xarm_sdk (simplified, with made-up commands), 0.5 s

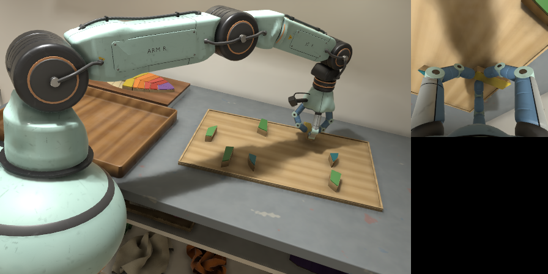R 529 -450 43, 0 0 -100, 98 19 0, 19, tips 0 -18 132, 17 8 132, -15 7 133. Base. Camera -535 -459 600, 82 26 -51, 35 -93 10
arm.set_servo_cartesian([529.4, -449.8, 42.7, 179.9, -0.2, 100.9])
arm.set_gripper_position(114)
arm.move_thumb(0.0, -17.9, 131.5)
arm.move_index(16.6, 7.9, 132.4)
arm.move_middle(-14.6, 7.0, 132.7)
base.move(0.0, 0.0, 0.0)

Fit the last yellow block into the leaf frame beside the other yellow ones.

arm.set_servo_cartesian([531.9, -372.8, 96.0, 179.8, -0.1, 101.9])
arm.set_gripper_position(23)
arm.move_thumb(0.0, -17.1, 130.5)
arm.move_index(8.6, 7.0, 128.4)
arm.move_middle(-6.6, 6.0, 128.7)
